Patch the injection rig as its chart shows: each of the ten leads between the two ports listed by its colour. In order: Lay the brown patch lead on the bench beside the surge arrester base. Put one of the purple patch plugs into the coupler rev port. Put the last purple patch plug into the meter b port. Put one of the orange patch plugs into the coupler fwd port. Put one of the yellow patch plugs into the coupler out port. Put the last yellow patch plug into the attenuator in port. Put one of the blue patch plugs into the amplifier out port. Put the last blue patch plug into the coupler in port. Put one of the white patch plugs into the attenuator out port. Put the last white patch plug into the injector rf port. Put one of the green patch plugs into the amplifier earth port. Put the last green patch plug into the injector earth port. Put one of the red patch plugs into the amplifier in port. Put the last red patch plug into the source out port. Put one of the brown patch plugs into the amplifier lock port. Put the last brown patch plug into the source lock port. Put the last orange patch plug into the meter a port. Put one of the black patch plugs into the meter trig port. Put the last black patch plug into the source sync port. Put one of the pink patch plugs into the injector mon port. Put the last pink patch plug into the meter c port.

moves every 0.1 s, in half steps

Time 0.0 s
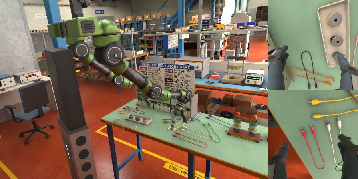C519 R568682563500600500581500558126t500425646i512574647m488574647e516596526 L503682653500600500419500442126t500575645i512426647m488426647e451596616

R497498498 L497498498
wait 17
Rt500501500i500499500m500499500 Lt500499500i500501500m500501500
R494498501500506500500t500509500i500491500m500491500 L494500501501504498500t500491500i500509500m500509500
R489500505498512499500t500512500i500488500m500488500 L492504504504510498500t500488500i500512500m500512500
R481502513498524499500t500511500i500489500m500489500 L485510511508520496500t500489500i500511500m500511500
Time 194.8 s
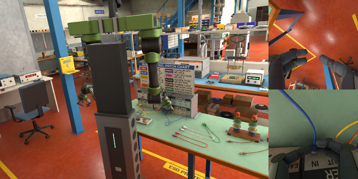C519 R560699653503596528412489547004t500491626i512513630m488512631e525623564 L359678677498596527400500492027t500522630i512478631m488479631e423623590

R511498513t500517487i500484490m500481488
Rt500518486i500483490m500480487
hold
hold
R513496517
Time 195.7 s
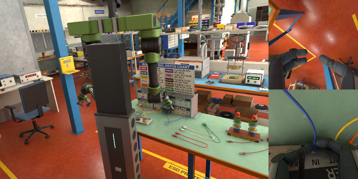C519 R561699654503596527412490547004t500492626i512514630m488513631e525622566 L359678677498596527400500492027t500522630i512478631m488479631e423623590

R517494523
R513496517
R508496510
R501498504
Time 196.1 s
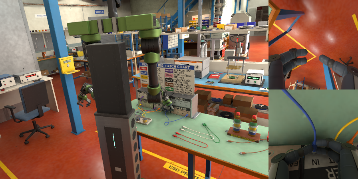C519 R561699654504596528412490547004t500492626i512514630m488512632e525622566 L359678677498596527400500492027t500522630i512478631m488479631e423623590

R497498499
hold
R499498498500500500500
R499498498
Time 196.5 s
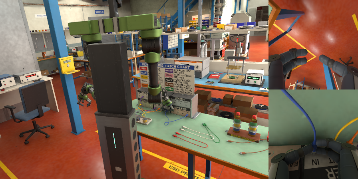C519 R561699654504596528412490547004t500492626i512513630m488512632e525623565 L360678677498596527400500492027t500522630i512478631m488479631e424623590

hold
Rt500517488i500484491m500481488
Rt500514491i500487493m500484490
Rt500512492i500489494m500486491
Rt500502498i500496497m500495495
Rt500491502i500505500m500505498
Rt500487503i500508501m500509499
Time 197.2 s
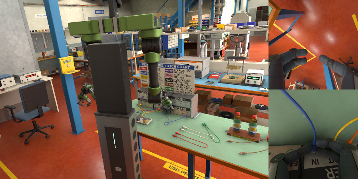C519 R561698654504596528412490547007t500490626i512514630m488513630e525623565 L359678677498596527400500492027t500522630i512478631m488479631e423623590

Rt500486503i500508501m500510500
Rt500491502m500507501
Rt500497501i500502500m500503500
hold
